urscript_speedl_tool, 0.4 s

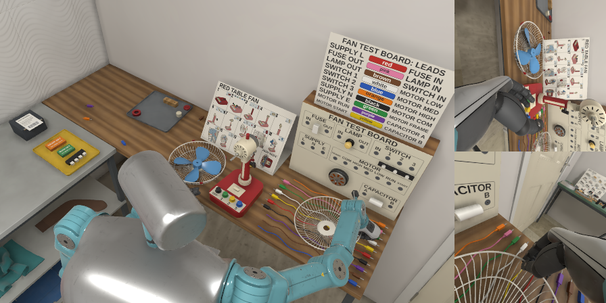R 544 1220 771, -4 95 31, 89 17 -42, 0, tips 15 39 124, 20 50 125, 6 50 125. L -96 1129 897, 95 -20 25, 2 -75 -66, 39, tips 15 -20 124, 21 -74 125, 4 -74 125. Base. Camera 1281, 2 71 70, 100 -2 0

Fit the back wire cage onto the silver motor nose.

speedl(in_tool([0.027, -0.019, -0.096, 0.00, 0.00, 0.00]), a=5) # right
rq_move(255) # right
set_thumb([0.000, 0.000, 0.000]) # right
set_index([0.000, 0.000, 0.000]) # right
set_middle([0.000, 0.000, 0.000]) # right
speedl(in_tool([0.000, 0.000, 0.000, 0.00, 0.00, 0.00]), a=5) # left
rq_move(150) # left
set_thumb([0.000, 0.000, 0.000]) # left
set_index([0.000, 0.000, 0.000]) # left
set_middle([0.000, 0.000, 0.000]) # left
set_base([0.000, 0.000, 0.000])
